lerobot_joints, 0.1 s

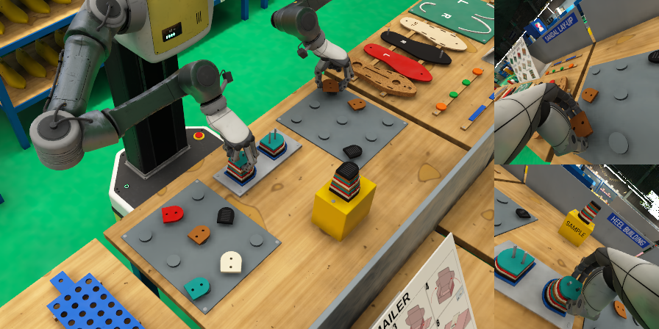R joints 55 65 -60 142 41 -89 86, 540 -196 876, 0 0 -100, 100 -1 0, 41, tips 14 22 133, 26 80 135, 7 79 135, -12 47 60. L joints 71 63 -82 143 50 -108 136, 516 227 848, 0 0 -100, -74 -67 0, 44, tips 13 -18 134, 26 -78 135, 6 -79 136, -11 -45 61. Torso joints 604. Base. Camera 1171 -839 1837, -46 49 -74, 73 68 0
{"right_j1.pos": 54.6, "right_j2.pos": 65.0, "right_j3.pos": -60.3, "right_j4.pos": 142.0, "right_j5.pos": 40.9, "right_j6.pos": -89.5, "right_j7.pos": 86.1, "right_grip.pos": 40, "right_thumb_x.pos": 13.9, "right_thumb_y.pos": 21.9, "right_thumb_z.pos": 133.4, "right_index_x.pos": 25.6, "right_index_y.pos": 79.8, "right_index_z.pos": 135.5, "right_middle_x.pos": 6.7, "right_middle_y.pos": 79.2, "right_middle_z.pos": 135.4, "right_ring_x.pos": -11.5, "right_ring_y.pos": 47.0, "right_ring_z.pos": 60.0, "left_j1.pos": 70.8, "left_j2.pos": 62.6, "left_j3.pos": -82.1, "left_j4.pos": 143.1, "left_j5.pos": 50.5, "left_j6.pos": -107.6, "left_j7.pos": 136.5, "left_grip.pos": 42, "left_thumb_x.pos": 13.3, "left_thumb_y.pos": -18.5, "left_thumb_z.pos": 134.2, "left_index_x.pos": 25.7, "left_index_y.pos": -78.2, "left_index_z.pos": 135.4, "left_middle_x.pos": 6.3, "left_middle_y.pos": -79.0, "left_middle_z.pos": 135.6, "left_ring_x.pos": -10.9, "left_ring_y.pos": -45.3, "left_ring_z.pos": 60.9, "t1.pos": 603.7, "forward.pos": 0.0, "left.pos": 0.0, "turn_left.pos": 0.0}

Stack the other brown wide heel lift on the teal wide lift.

{"right_j1.pos": 55.1, "right_j2.pos": 65.2, "right_j3.pos": -59.9, "right_j4.pos": 142.1, "right_j5.pos": 41.9, "right_j6.pos": -89.7, "right_j7.pos": 86.1, "right_grip.pos": 42, "right_thumb_x.pos": 13.9, "right_thumb_y.pos": 20.4, "right_thumb_z.pos": 134.0, "right_index_x.pos": 25.7, "right_index_y.pos": 81.7, "right_index_z.pos": 135.5, "right_middle_x.pos": 6.8, "right_middle_y.pos": 81.0, "right_middle_z.pos": 135.4, "right_ring_x.pos": -11.6, "right_ring_y.pos": 47.1, "right_ring_z.pos": 60.1, "left_j1.pos": 79.6, "left_j2.pos": 59.1, "left_j3.pos": -86.3, "left_j4.pos": 142.9, "left_j5.pos": 54.3, "left_j6.pos": -104.5, "left_j7.pos": 136.4, "left_grip.pos": 28, "left_thumb_x.pos": 14.3, "left_thumb_y.pos": -40.5, "left_thumb_z.pos": 129.2, "left_index_x.pos": 24.6, "left_index_y.pos": -68.5, "left_index_z.pos": 133.4, "left_middle_x.pos": 6.0, "left_middle_y.pos": -67.4, "left_middle_z.pos": 132.4, "left_ring_x.pos": -10.9, "left_ring_y.pos": -46.1, "left_ring_z.pos": 60.4, "t1.pos": 600.0, "forward.pos": 0.0, "left.pos": 0.2, "turn_left.pos": 0.0}
